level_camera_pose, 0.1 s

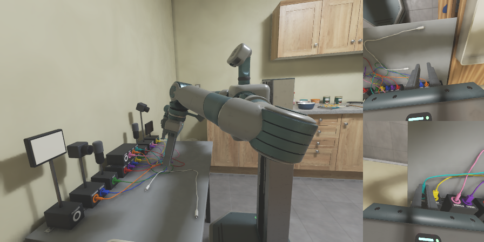R -187 451 1487, -26 96 6, -21 0 -98, 10. L -69 278 619, -27 96 4, -16 0 -99, 23. Base. Camera 1301, -1 20 98, 100 6 0
R453613622474596506479500402010 L483569405473596504484500401023 B500500500

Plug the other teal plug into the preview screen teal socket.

R452615622473596506479500402000
